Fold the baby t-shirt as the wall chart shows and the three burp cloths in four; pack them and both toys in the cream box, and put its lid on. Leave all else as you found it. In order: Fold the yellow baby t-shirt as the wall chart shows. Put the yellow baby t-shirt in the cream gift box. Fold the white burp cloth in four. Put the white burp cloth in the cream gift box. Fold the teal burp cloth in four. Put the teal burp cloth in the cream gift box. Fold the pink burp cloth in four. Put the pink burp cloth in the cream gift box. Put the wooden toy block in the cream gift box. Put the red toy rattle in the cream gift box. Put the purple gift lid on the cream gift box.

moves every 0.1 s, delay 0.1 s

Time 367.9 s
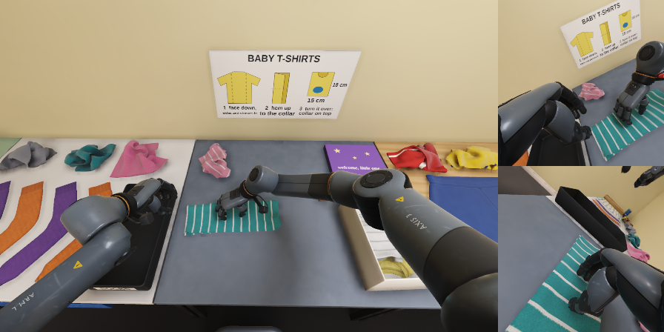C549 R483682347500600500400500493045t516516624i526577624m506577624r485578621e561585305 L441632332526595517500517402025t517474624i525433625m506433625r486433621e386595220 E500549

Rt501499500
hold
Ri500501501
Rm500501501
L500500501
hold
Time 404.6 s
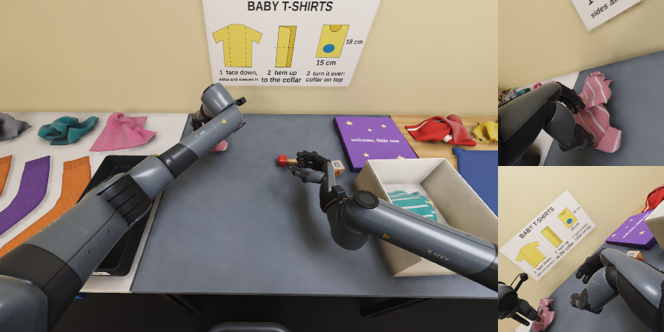C549 R532613352424517563564500577030t517523623i526570625m506570625r485570621e620581252 L462629404500600500566500425050t517486624i527421625m506420625r484420621e439587303 E500549

L500506500501499500500
L500505500
L500505500
L500506500
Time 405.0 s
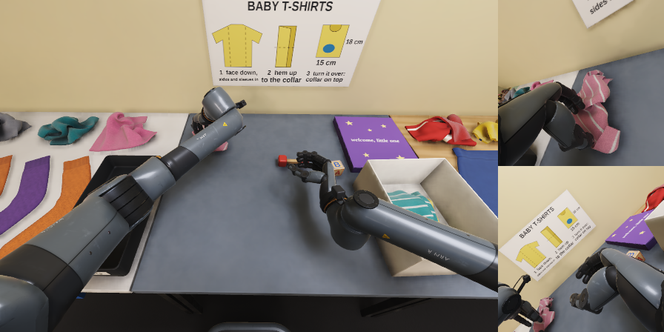C549 R532613352424517563564500577030t517523623i526570625m506570625r485570621e620581252 L462631404500600501567501426050t517486624i527421625m506420625r484420621e439588303 E500549

L500506500
L500506501
L500505501
L500505500
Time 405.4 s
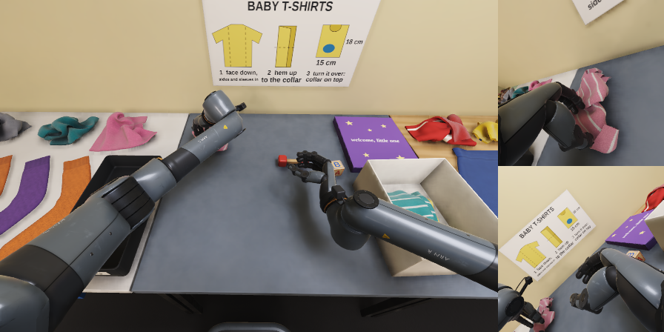C549 R532613352424517563564500577030t517523623i526570625m506570625r485570621e620581252 L462634405500600501567501426050t517486624i527421625m506420625r484420621e440588303 E500549

L500505500
L500506500
L500506500
L500506500
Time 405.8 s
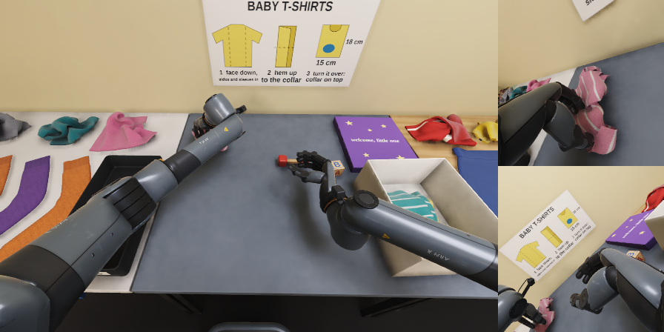C549 R532613352424517563564500577030t517523623i526570625m506570625r485570621e620581252 L462636405500600501567501426050t517486624i527420625m506420625r484420621e440589302 E500549

L500505500
L500504500
L500503500
hold
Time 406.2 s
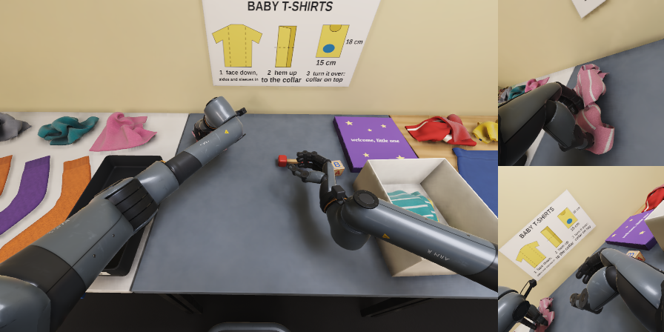C549 R532613352424517563564500577030t517523623i526570625m506570625r485570621e620581252 L462638405500600501567501426050t517486624i527420625m506420625r484420621e441589302 E500549

Lm500499500
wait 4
L500502500
L500503500
L500503500
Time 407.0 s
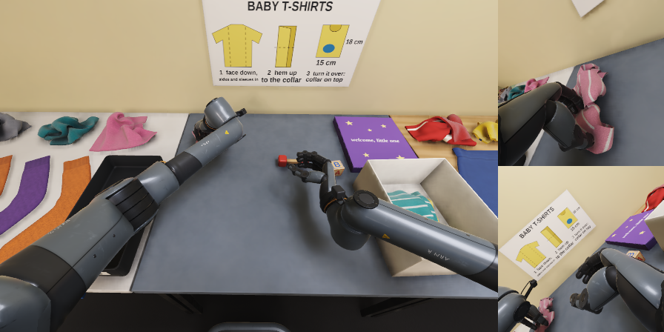C549 R532613352424517563564500577030t517523623i526570625m506570625r485570621e620581252 L462639405500600501567501426050t517487624i527420625m506420625r484420621e441589302 E500549

L500503500
L500503500
L500503499
hold
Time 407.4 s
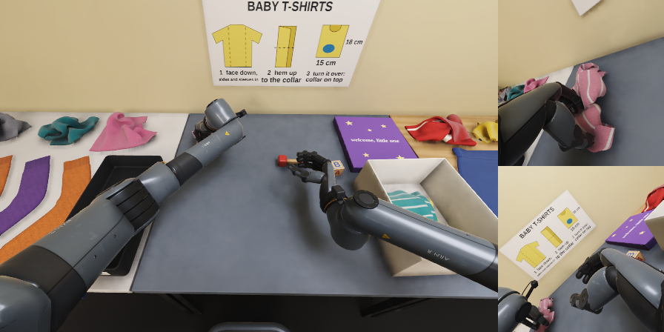C549 R532613352424517563564500577030t517523623i526570625m506570625r485570621e620581252 L462639405500600501567501426050t517487624i527420625m506420624r484420621e442589302 E500549

L499504500
hold
hold
hold
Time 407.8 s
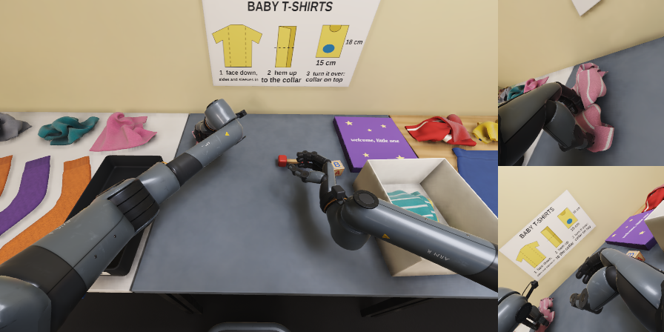C549 R532613352424517563564500577030t517523623i526570625m506570625r485570621e620581252 L462640405499600501567501426050t517487624i527420625m506420624r484420621e442589302 E500549

hold
L500504499
hold
Lm500500501
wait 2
L500504500500500500500m500500501
L500504499503500503500t501500500
L500504498504500504500t501496500i500502500r500504500
L500505499t501486498i499507499m500503499r501506500
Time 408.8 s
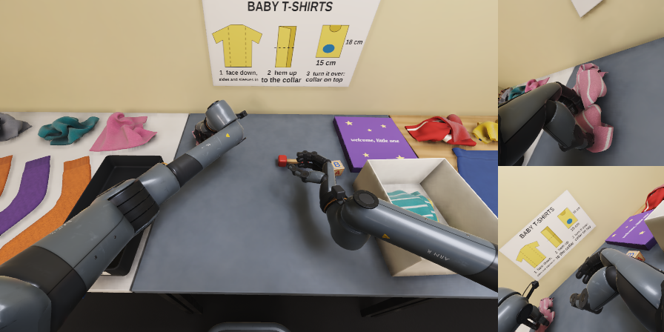C549 R532613352424517563564500577030t517523623i526570625m506570625r485570621e620581252 L462640405497600504567504426050t517487623i527420625m506420625r484420621e441590302 E500549

Lt502477496i499513498m500507498
L499505500t502477496i499512498m500508499r500504500
Lt501484496i499510498m500507499r500505500
Lt500496500i500505500m500505500r501507500
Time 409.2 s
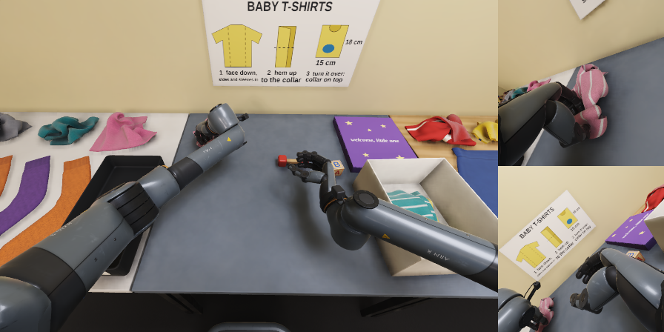C549 R532613352424517563564500577030t517523623i526570625m506570625r485570621e620581252 L462640405496600505567507426022t518467620i525432623m506426623r485426621e441591301 E500549

Lt499503502i500502501r501506500
L499503500t499506503i500500501m500502501r500505500
L499504500m500502501r500504500
Lt500504501m500502501r500504500
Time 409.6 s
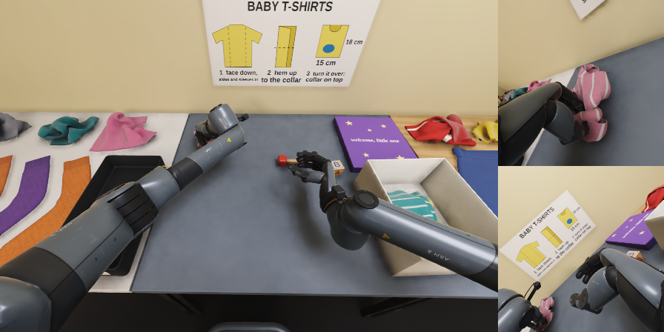C549 R532613352424517563564500577030t517523623i526570625m506570625r485570621e620581252 L462640405495600506567507426017t517466622i525435624m506431623r486434621e441591301 E500549

L500505499t500504501
Lt500504501
Lt500504501i500499500
L500505499t500507502i500497501m500499501r500496500
Lt499510502i501494501m500497501r499492500
L500504499t499511501i501494500m500496500r499491500
Lt499512501m500496500
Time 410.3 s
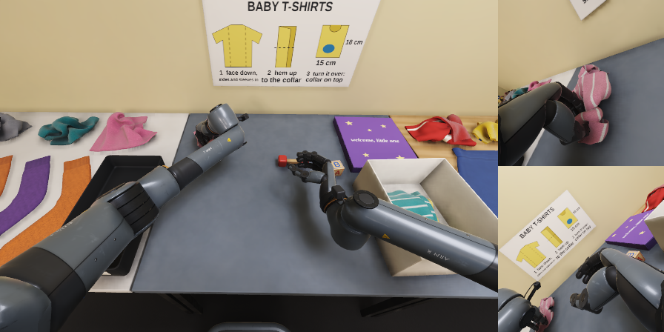C549 R532613352424517563564500577030t517523623i526570625m506570625r485570621e620582252 L462640405495600506567507426023t517470623i526431625m506430625r486432621e441591302 E500549

Lt500511501i500498500m500497500
Lt500511501
Lt500511501
Lt500503501r500503500
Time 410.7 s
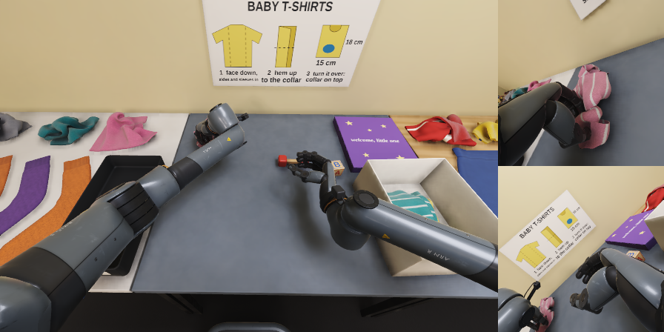C549 R532613352424517563564500577030t517523623i526570625m506570625r485570621e620581252 L462640405495600505567507426032t517476623i526428625m506427624r485428621e441591301 E500549

Lt501491499i500505499m500503499r500505500
Lt502479495i499511497m500506498
Lt503469490i499517496m500509498
Lt503474490i499514496m500508498r500502500
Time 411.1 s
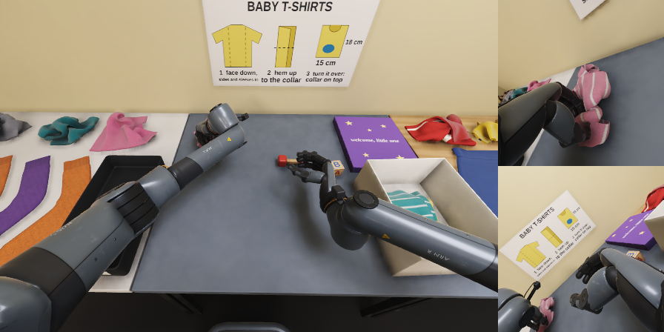C549 R532613352424517563564500577030t517523623i526570625m506570625r485570621e620581252 L462640405496600505567507426021t517469622i525433623m506430623r486432621e441591302 E500549

Lt502484494i499511497m500507499r500503500
L500504499t502488496i499512497m500507499r500504500
Lt501490496r500504500
Lt501492497i499511497m500506499r500504500
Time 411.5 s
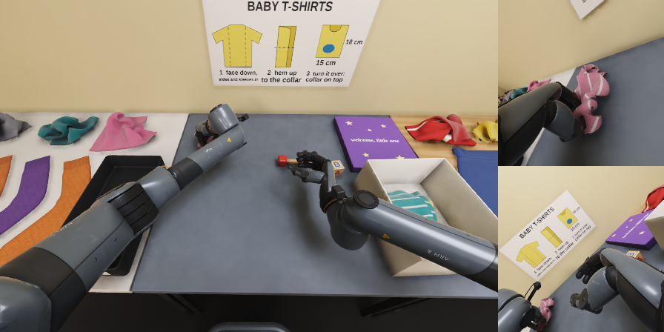C549 R532613352424517563564500577030t517523623i526570625m506570625r485570621e620581252 L462640405495600506567507426002t518454618i525437623m506435623r486435621e441591301 E500549

L499505500t500497500i499508498m500504499r500504500
Lt500496499m500505499
Lr500502500
L499504499t502487494i499512496m500507498r500502500
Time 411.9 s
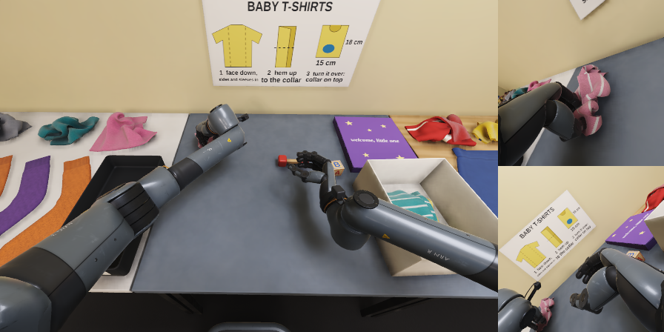C549 R532613352424517563564500577030t517523623i526570625m506570625r485570621e620581252 L462640405495600506567508426002t518456619i525439623m506436623r486440621e441591301 E500549

Lt502482492i499515495m500508498
Lt503482491m500508497
Lt503481491i499516494m500509497
Lr500501500
Li499517494
Lt503480491m500510497r500502500
Lt503480490
Li499518493
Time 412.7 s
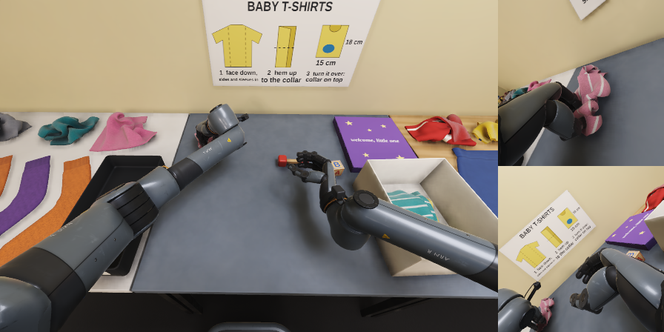C549 R532613352424517563564500577030t517523623i526570625m506570625r485570621e620581252 L462640405495600506567508426001t518455620i525439624m506438624r487443622e441591301 E500549

Lm500510496r500501499
Lt503479490
hold
Lr500501500
Lm500511496
hold
R500499501 L499504499t503479489i498519492
R500495501e500495500 L500500500e501496499
R499489500e500489500 L499494500e501489500
R499483500e500483500 L500485500r500501500e501483500
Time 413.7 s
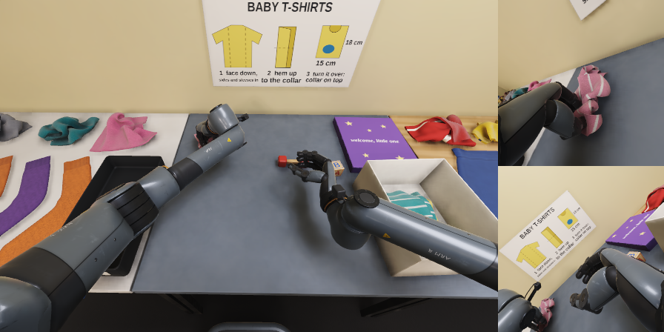C549 R532612352424517563564500577030t517523623i526570625m506570625r485570621e620582252 L462641405495600505567507426000t518455620i525438625m506438625r487444621e441591301 E500549

R500478499e500479501 L500477499e499480500
R500475499e501476501 L500474499e499479500
R500476500e501477501 L499476500e499479500
R500480501e500480500 L500480500e500480500
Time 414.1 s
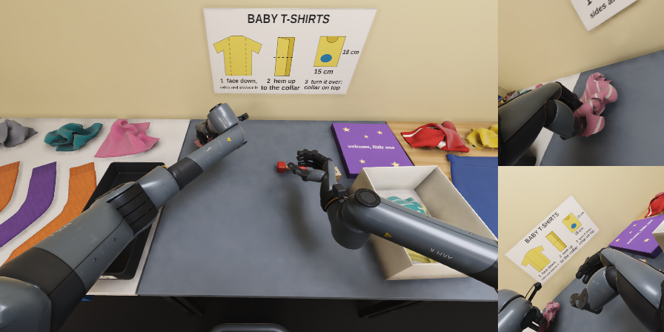C549 R532611352424517563564500577030t517523623i526570625m506570625r485570621e621581252 L462640405495600505567507426000t518455620i525438625m506438625r487445621e441592301 E500549

R500481500e500481500 L500481500e500480500
R500480500e500480500 L500480500e500480500
R500480499e500481500 L500480500e500480500
R500480500e500481500 L500480500e500480500
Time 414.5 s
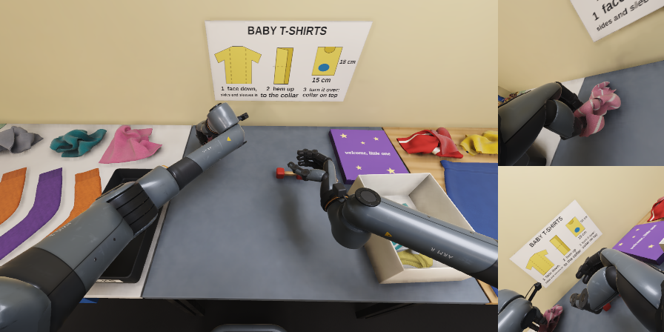C549 R532611352424517563564500577030t517523623i526570625m506570625r485570621e621581252 L462639405495600505567507426000t518455620i525438625m506438625r487445621e441592301 E500549

R500481500e500481500 L500481500e500480500
R500481500e500481500 L500480500e500480500
R500481500e500481500 L500480500e500481500
R500480500e500481500 L500480499e500481500
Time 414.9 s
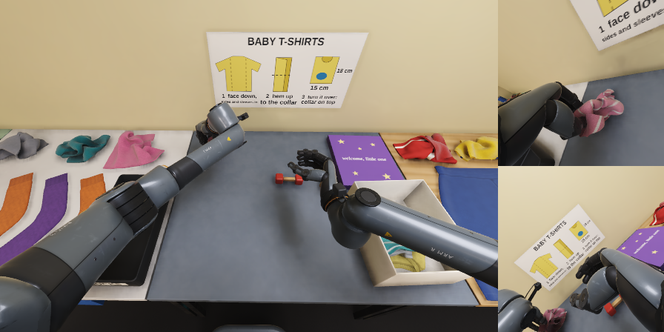C549 R532611352424517563564500577030t517523623i526570625m506570625r485570621e621581252 L462639405495600505567507426000t518455620i525438625m506438625r487445621e441592301 E500549

R500480500e500480500 L500480499e500480499
R500480499e500480500 L500480500e500479500
R500481499e500481500 L500481500e501480500
R500482500e499482500 L500482500e501481500
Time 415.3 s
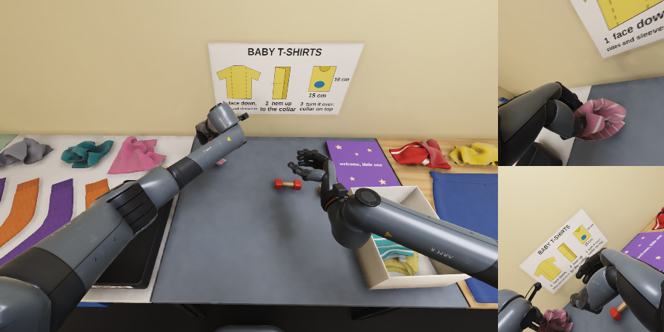C549 R532611352424517563564500577030t517523623i526570625m506570625r485570621e621581252 L462639405495600505567507426000t518455620i525438625m506438625r487445621e441592301 E500549

R500485500e498484499 L500485500e501481499
R500491500e498489499 L500490500e502485499
Re499495500
hold
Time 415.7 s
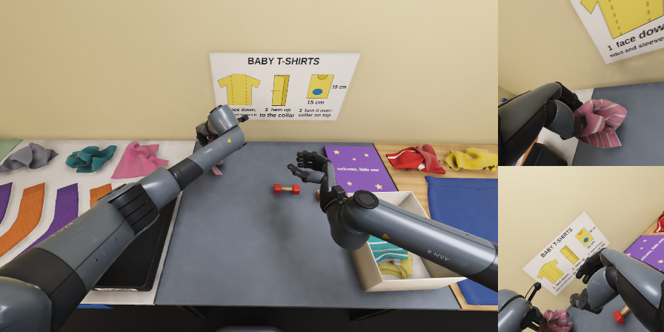C549 R532613352424517563564500577030t517523623i526570625m506570625r485570621e620582252 L462642405495600505567507426000t518455620i525438625m506438625r487445621e441591301 E500549

hold
hold
hold
hold
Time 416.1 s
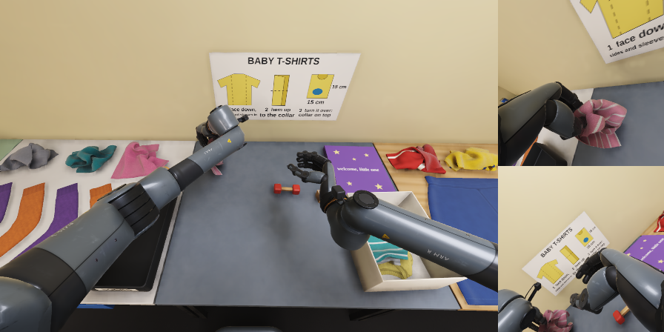C549 R532613352424517563564500577030t517523623i526570625m506570625r485570621e620581252 L462641405495600505567507426000t518455620i525438625m506438625r487445621e441591301 E500549

hold
hold
L500496499501500500500
L501491497502501500500
L502486496502502501500
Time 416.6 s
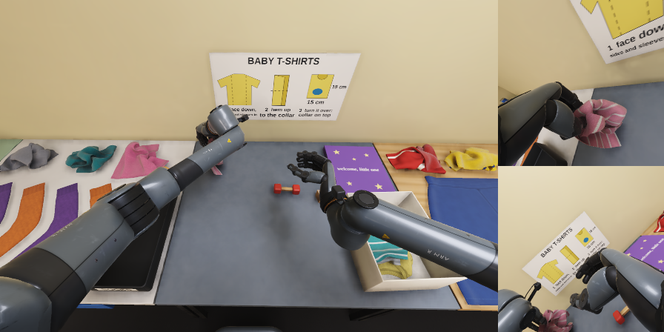C549 R532613352424517563564500577030t517523623i526570625m506570625r485570621e620581252 L462640404495600506567508426000t518455620i525438625m506438625r487445621e440592300 E500549

L503482494502503501500
L503478493503504501500
L504476493504504501500
L505475492504504501500
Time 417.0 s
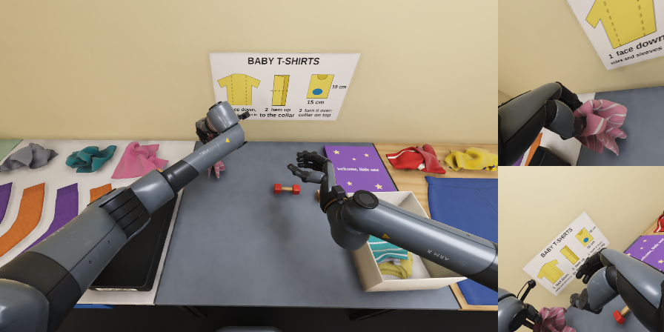C549 R532613352424517563564500577030t517523623i526570625m506570625r485570621e620581252 L463632402494599511563512423000t518455620i525438625m506438625r487445621e435593299 E500549

L506475492504504501500
L506475491504504501500e488499498
L506476491504504501500
L506476491504504501500
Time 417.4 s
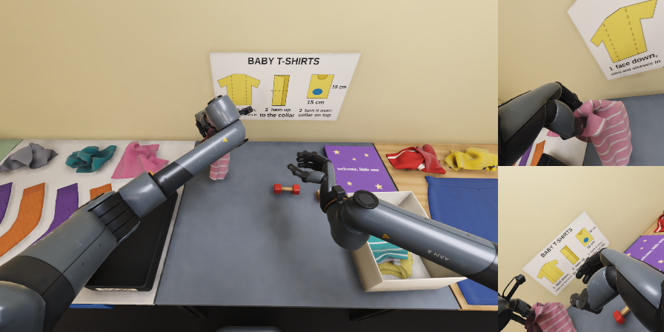C549 R532613352424517563564500577030t517523623i526570625m506570625r485570621e620581252 L466621399493598518558518420000t518455620i525438625m506438625r487445621e430594297 E500549

L506476491504504501500
L506475491504504501500
L507476491504504501500
L507477490504505501500
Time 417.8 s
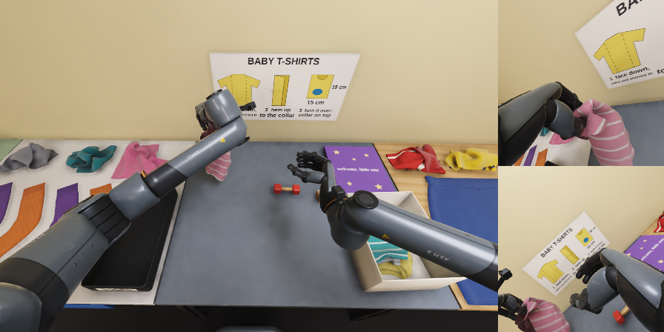C549 R533613352424517563564500577030t517523623i526570625m506570625r485570621e620581252 L468612396493597523553523418000t518455620i525438625m506438625r487445621e427594297 E500549

L507477489504506501500
L507477489504506501500e491497499
L508477489504506501500e491496500
L508477489505506500500
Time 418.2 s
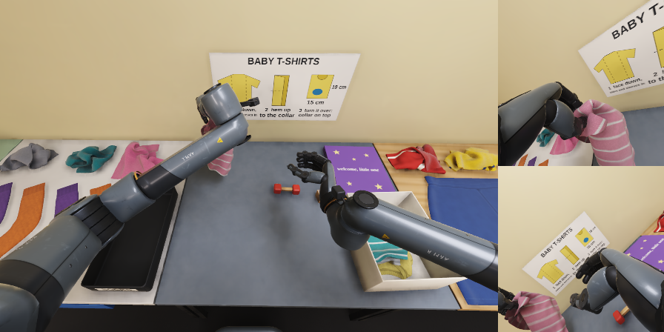C549 R532613352424517563564500577030t517523623i526570625m506570625r485570621e620581252 L472602391494595530546529416000t518455620i525438625m506438625r487445621e424594296 E500549

L509478489505506500500
L509478489504505501500
L509478488504505501500
L510478488505506501500
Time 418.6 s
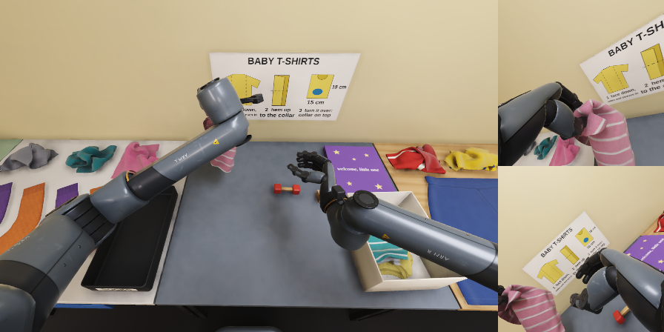C549 R533613352424517563564500577030t517523623i526570625m506570625r485570621e620581252 L476592387496593537538536415000t518455620i525438625m506439625r487445621e422593295 E500549

L510478488505506501500
L510478487504506500500
L510479487504506500500e495495501
L509481488504505501500
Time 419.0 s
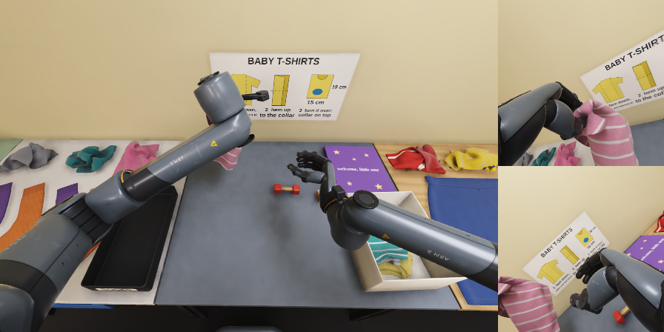C549 R533613352424517563564500577030t517523623i526570625m506570625r485570621e620581252 L480583382498590543530542414000t518455620i525438625m506439625r487445621e420592295 E500549

L508484490503505501500
L506489493502504500500
L504492495502502500500
L502495497501501500500
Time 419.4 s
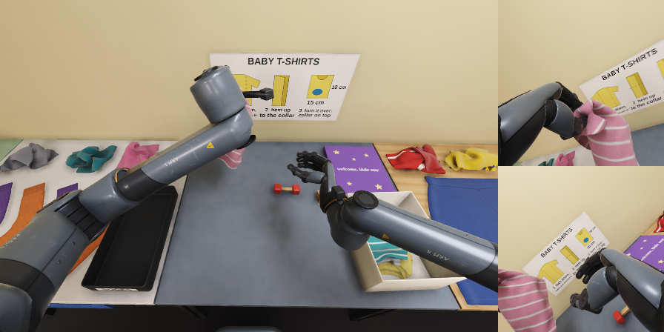C549 R532613352424517563564500577030t517523623i526570625m506570625r485570621e620581252 L484576378501588548524546415000t518455620i525438625m506439625r487445621e419590296 E500549

hold
hold
hold
hold
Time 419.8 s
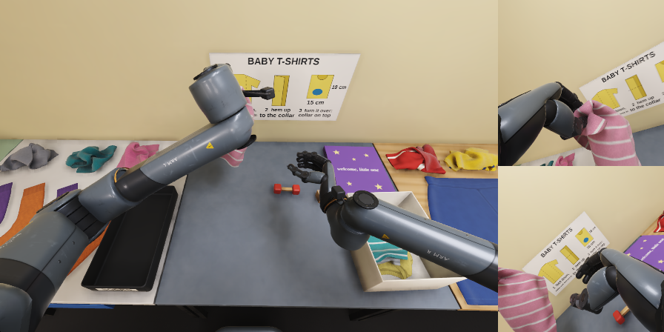C549 R532613352424517563564500577030t517523623i526570625m506570625r485570621e620581252 L484575377501587549523547415000t518455620i525438625m506439625r487445621e419590296 E500549

hold
hold
hold
hold
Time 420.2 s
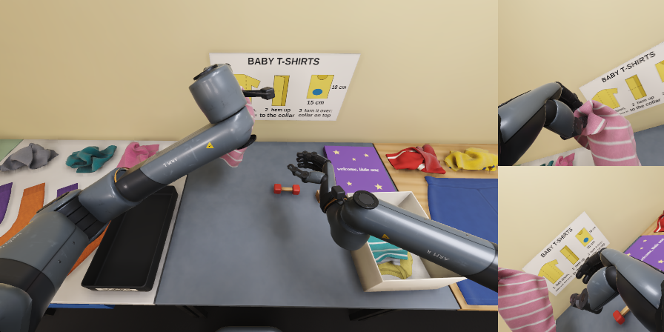C549 R532613352424517563564500577030t517523623i526570625m506570625r485570621e620581252 L484575377501587549523547415000t518455620i525438625m506439625r487445621e419590296 E500549

hold
hold
hold
hold
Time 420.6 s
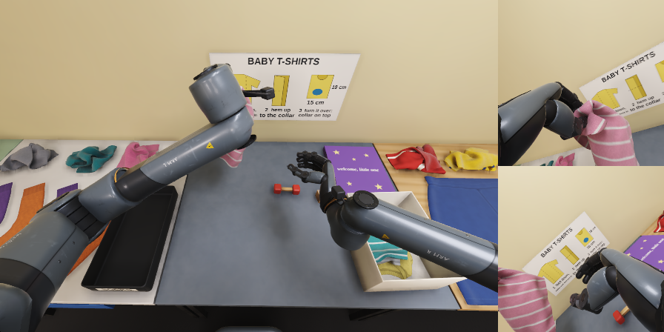C549 R532613352424517563564500577030t517523623i526570625m506570625r485570621e620581252 L484575377501587549523547415000t518455620i525438625m506439625r487445621e419590296 E500549

hold
hold
hold
hold
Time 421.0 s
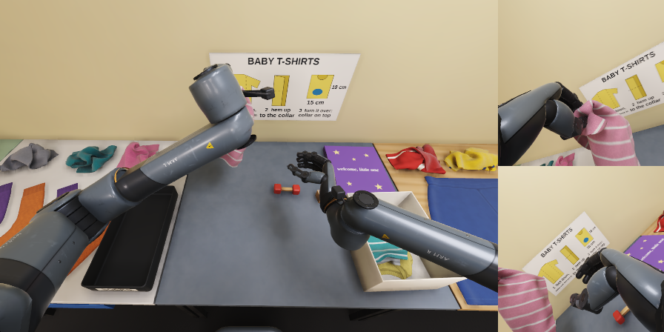C549 R532613352424517563564500577030t517523623i526570625m506570625r485570621e620581252 L484575377501587549523547415000t518455620i525438625m506439625r487445621e419590296 E500549

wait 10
R499501500500499501500 L500499499500501500500
R498503500501498502500 L500499498500502500500
R498506501501497503500 L500498498500503500500
R498507501502496504500 L500497497500504500500
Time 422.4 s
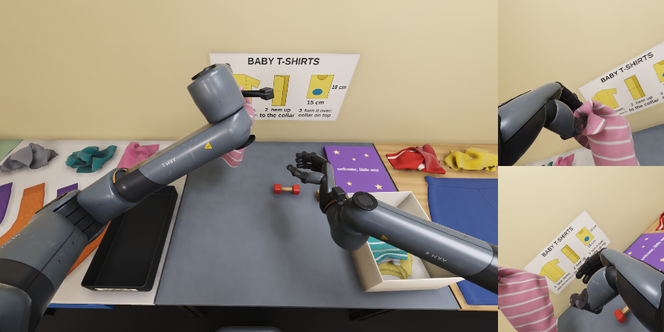C549 R532614352423515562563500578030t517523623i526570625m506570625r485570621e620582252 L484575376502587548521547414000t518455620i525438625m506439625r487445621e419590296 E500549

R496508501503495505500 L500497496501505500500
R496510501503494506500 L500497495501506500500
R495509502503494506500 L500497495500507500500
R495510502503494506500 L500496496500507499500
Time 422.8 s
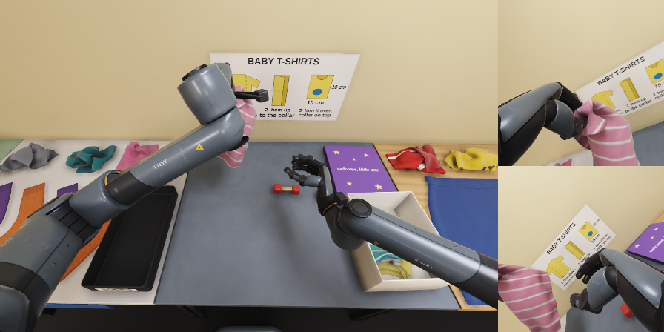C549 R530617353417506556556502583030t517523623i526570625m506570625r485570621e618587249 L485573375506587549514548413000t518455620i525438625m506439625r487445621e416591294 E500549

R495509502504494506500 L499496496500506500500
R495510501503495506500 L500496496500506500500
R494509501503494507500 L500496496500506500500
R495509502503494507500 L500496495500506500500
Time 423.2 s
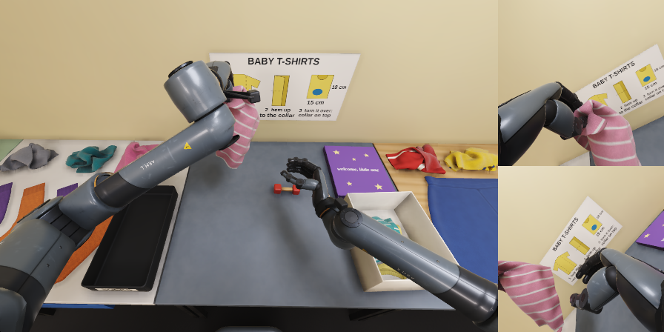C549 R528621353413496548548503588030t517523623i526570625m506570625r485570621e613596245 L485572373511587548506548412000t518455620i525438625m506439625r487445621e413591293 E500549

R496510502503495506500 L500497495500506500500
R494509502503495505500e481520494 L500497496500506500500
R493509502503495506500e490510506 L500497496500507500500
R493507502503494506500e499500517 L500496496500507499500
